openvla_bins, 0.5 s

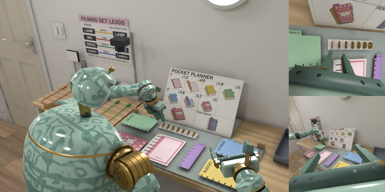R 292 176 1008, -5 -41 91, 98 -19 -3, 110. L 85 120 1546, 37 74 57, 70 19 -69, 29. Base. Camera 1739, -7 -88 -48

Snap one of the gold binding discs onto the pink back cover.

128 128 128 128 128 128 255 141 126 150 167 97 105 55 128 128 128
